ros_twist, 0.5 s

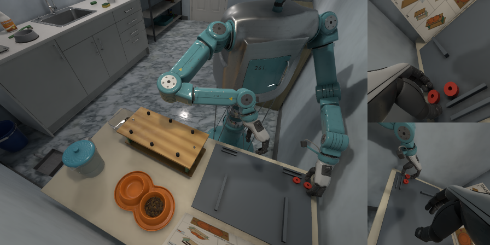R 422 -148 173, 0 0 -100, 92 39 0, 44, tips 15 18 125, 21 77 125, 4 77 125. L 581 76 30, 0 0 -100, -91 41 0, 42, tips 15 -18 124, 21 -75 126, 4 -76 125. Base. Camera 764 -489 787, -65 8 -76, 17 99 -3

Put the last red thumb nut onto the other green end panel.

right_twist: {linear: {x: 0.000, y: 0.000, z: 0.000}, angular: {x: 0.00, y: 0.00, z: 0.00}}
right_gripper: {position: 0.044}
right_thumb: {thumb_x: 0.000, thumb_y: 0.000, thumb_z: 0.000}
right_index: {index_x: 0.000, index_y: 0.000, index_z: 0.000}
right_middle: {middle_x: 0.000, middle_y: 0.000, middle_z: 0.000}
left_twist: {linear: {x: -0.001, y: 0.001, z: -0.009}, angular: {x: 0.00, y: 0.00, z: 0.00}}
left_gripper: {position: 0.034}
left_thumb: {thumb_x: 0.000, thumb_y: -0.009, thumb_z: 0.000}
left_index: {index_x: 0.000, index_y: 0.012, index_z: 0.000}
left_middle: {middle_x: 0.000, middle_y: 0.010, middle_z: 0.000}
cmd_vel: {linear: {x: 0.000, y: 0.000}, angular: {z: 0.000}}
